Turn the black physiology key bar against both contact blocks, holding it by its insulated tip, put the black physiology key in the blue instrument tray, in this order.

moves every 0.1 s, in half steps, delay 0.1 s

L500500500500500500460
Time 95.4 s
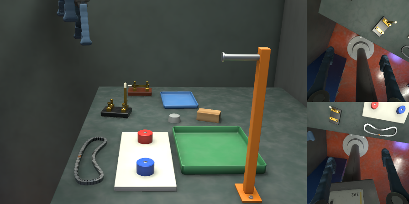C519 R445523482500600500534500406124e469473403 L442547543500600500535500406124e400492614

L514506491500506498460
L537516476502514496460
L564530457502526492460
L587542442503534488460
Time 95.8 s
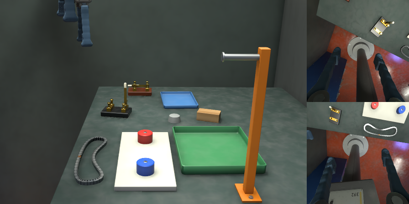C519 R445523482500600500534500406124e469473403 L444548542501600500532500405092e401492613

L601552433503540486460
L611558429501544484460
L609564431499544484460
L599568435499542484500
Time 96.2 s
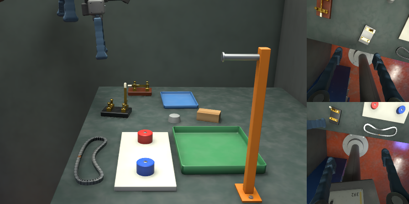C519 R445523482500600500534500406124e469473403 L461557530508600501509500400077e413494604

L580568448499536484472
L556564465499530486500
L535548480498520490500
hold
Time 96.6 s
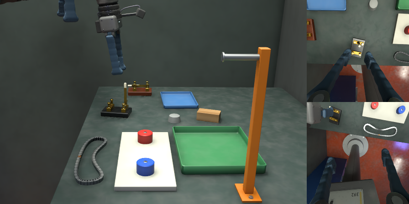C519 R445523482500600500534500406124e469473403 L474568523515599499489501401038e422500596

hold
L502502500500502498500
hold
L500500500
L502504500500500498486
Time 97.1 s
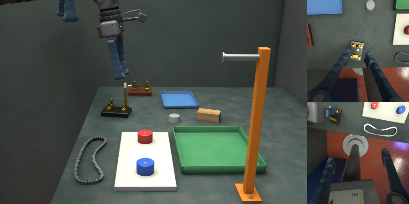C519 R445523482500600500534500406124e469473403 L475570522517599498485500401038e423502595

L504524500e502522500
L508542500500502500500
L510550500
L508544498
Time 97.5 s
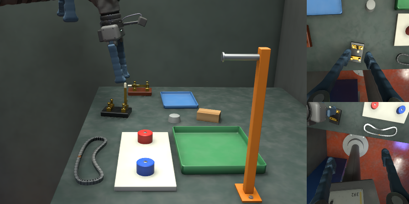C519 R445523482500600500534500406124e469473403 L476574522517599498485500401034e423504595

hold
L502514500
hold
L500502500500500500483
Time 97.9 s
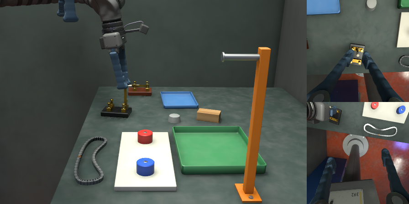C519 R445523482500600500534500406124e469473403 L477579522517599497484500401024e424508595

L500500500
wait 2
L498500500
L490500500
L478502503
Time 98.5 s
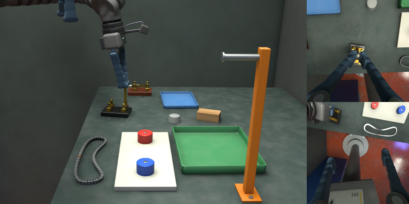C519 R445523482500600500534500406124e469473403 L477579522517599498484500401007e424508595

L462506506
L448514508
L440526511
L438538511
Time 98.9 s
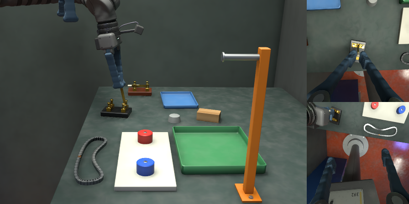C519 R445523482500600500534500406124e469474403 L472580522517598498484500401007e422508597

L444550509
L452556508
L464560506
L476558503e490542508
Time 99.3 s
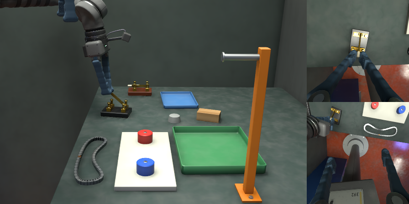C519 R445523482500600500534500406124e469474403 L463586524517598498484500401008e418512601

L484552503
L492542500
L496530500
L498520500
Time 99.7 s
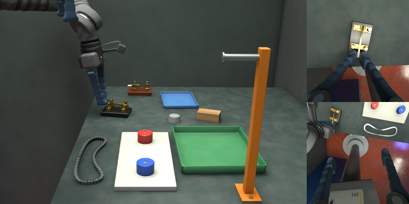C519 R445523482500600500534500406124e469474403 L460594525517598497484500401008e417518602

hold
hold
L500506500500500500540
L500504500500500500540
L500500500500500500540
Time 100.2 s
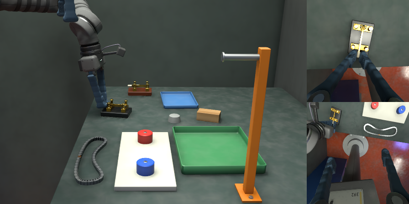C519 R445523482500600500534500406124e469473403 L460597525518598497484500401007e417519602

L500500500500500502540
L500498500500500500540
L500498500500500500536
L500498500
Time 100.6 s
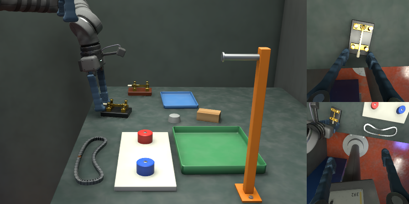C519 R445523482500600500534500406124e469473403 L460597524517598497484500401048e417519602

hold
L504498500
L520500497498500492500
L540502492497500482500
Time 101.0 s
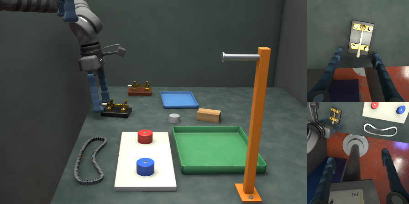C519 R445523482500600500534500406124e469473403 L460597525517598497484500401080e417519602

L554506490495500474500
L558510489495500472500
L548516492495500476500
L532520497497500480500
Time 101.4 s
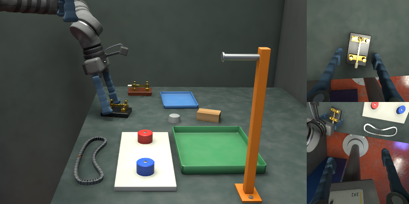C519 R445523482500600500534500406124e469473403 L467597523528596495484500401080e417521602

L516516497
L506510500500500492500
hold
L500500500
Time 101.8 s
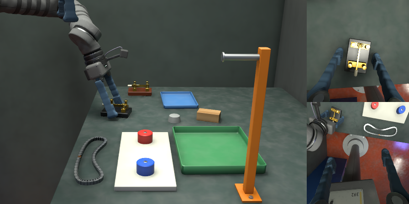C519 R445523482500600500534500406124e469473403 L471600523537593494484500401080e416524602

hold
hold
L500500500500500500468
hold
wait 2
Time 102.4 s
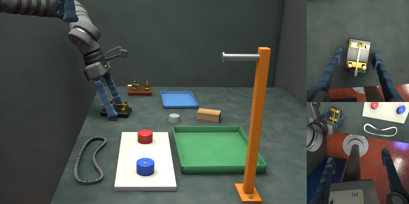C519 R445523482500600500534500406124e469473403 L471600523537593494484500401080e416524602

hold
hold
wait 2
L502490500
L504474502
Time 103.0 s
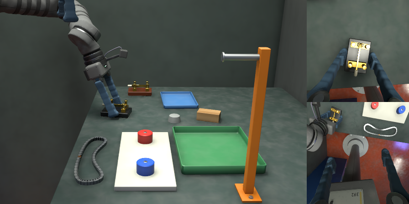C519 R445523482500600500534500406124e469473403 L471600523537593494484500401059e416524602

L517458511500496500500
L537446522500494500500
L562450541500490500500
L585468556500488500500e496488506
